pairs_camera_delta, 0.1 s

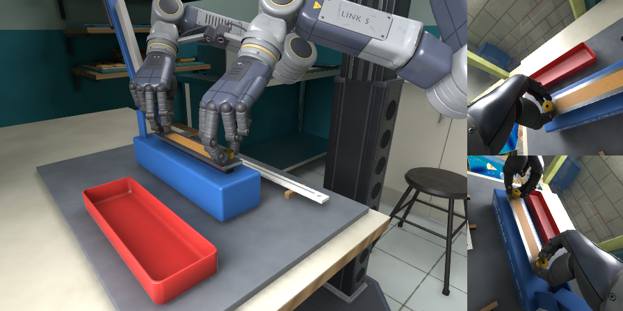R -140 -65 617, 2 92 38, -14 38 -92, 17, tips 16 29 124, 24 61 126, 6 63 125, -10 43 56, -22 41 51. L -12 -9 474, 2 92 38, 67 -30 68, 17, tips 14 -30 124, 24 -63 126, 6 -61 125, -10 -42 56, -22 -42 51. Base. Camera 286, -1 -93 -38

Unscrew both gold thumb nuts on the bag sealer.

R: position x=+0 y=+0 z=+0 rotation rx=+0.1 ry=+1.2 rz=+0.5 grip=-14 thumb thumb_x=-1 thumb_y=+5 thumb_z=-1 index index_x=-1 index_y=-3 index_z=-1 middle middle_x=+0 middle_y=-3 middle_z=-1 ring ring_x=+0 ring_y=+0 ring_z=+0 little little_x=+0 little_y=+0 little_z=+0 | L: position x=+0 y=+0 z=+0 rotation rx=+0.1 ry=+1.2 rz=+0.5 grip=-14 thumb thumb_x=+1 thumb_y=-6 thumb_z=-1 index index_x=-1 index_y=+3 index_z=-1 middle middle_x=+0 middle_y=+2 middle_z=-1 ring ring_x=+0 ring_y=+0 ring_z=+0 little little_x=+0 little_y=+0 little_z=+0 | base forward=+0 left=+0 turn_left=+0.0
